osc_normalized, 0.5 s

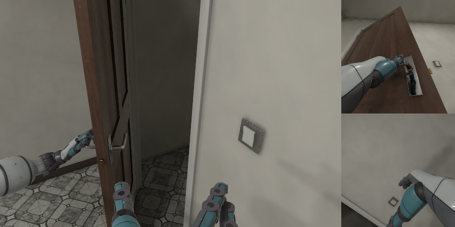R 578 44 1404, 59 80 -10, 81 -59 4, 119, tips 21 -14 152, 30 130 154, 6 130 155. L 647 772 961, 82 -54 -19, -33 -17 -93, 0, tips 84 -118 98, 33 -100 130, 7 -105 137. Camera 438 -176 1685, 46 74 -49, 86 -51 3

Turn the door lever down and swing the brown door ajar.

[0.051, 0.045, -0.039, -0.043, -0.010, 0.002, -1.00, 0.000, 0.000, 0.000, 0.000, 0.000, 0.000, 0.000, 0.000, 0.000, -0.008, 0.004, 0.010, -0.006, -0.008, -0.004, 1.00, -0.001, -0.002, 0.006, 0.000, 0.000, 0.000, 0.000, 0.000, 0.000]
